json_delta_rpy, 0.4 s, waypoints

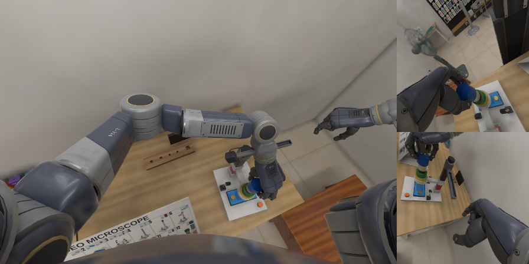R 402 -462 300, 0 1 -100, 36 93 1, 34, tips 15 13 124, 15 80 125, 6 43 74, -10 40 66, -21 39 60. L 235 -198 256, 4 2 -100, 90 44 5, 38, tips 15 -19 124, 24 -72 125, 5 -73 125, -10 -43 56, -22 -42 51. Base. Head 0 60. Camera 100 -3 853, 49 0 -87, 0 -100 0

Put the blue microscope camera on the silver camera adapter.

{"right": {"position": {"x": -0.1, "y": -0.4, "z": -0.1}, "rotation": {"roll": -0.2, "pitch": 0.5, "yaw": 0.1}, "grip": 0.37, "thumb": {"thumb_x": -0.1, "thumb_y": 0.1, "thumb_z": 0.0}, "index": {"index_x": 0.0, "index_y": 0.1, "index_z": 0.0}, "middle": {"middle_x": -0.2, "middle_y": -0.2, "middle_z": -0.1}, "ring": {"ring_x": -0.1, "ring_y": 0.2, "ring_z": -0.5}, "little": {"little_x": 0.2, "little_y": -0.1, "little_z": 0.0}}, "left": {"position": {"x": 0.2, "y": 0.1, "z": -4.9}, "rotation": {"roll": 0.0, "pitch": -0.2, "yaw": 0.3}, "grip": 0.24, "thumb": {"thumb_x": 2.2, "thumb_y": -28.8, "thumb_z": -8.6}, "index": {"index_x": -1.9, "index_y": 15.9, "index_z": -4.0}, "middle": {"middle_x": 0.8, "middle_y": 13.6, "middle_z": -3.9}, "ring": {"ring_x": -0.3, "ring_y": 0.5, "ring_z": 0.4}, "little": {"little_x": 0.4, "little_y": 0.0, "little_z": 0.1}}, "base": {"forward": 0.2, "left": 0.5, "turn_left": 0.0}, "head": {"pan": 0.1, "tilt": -0.1}}
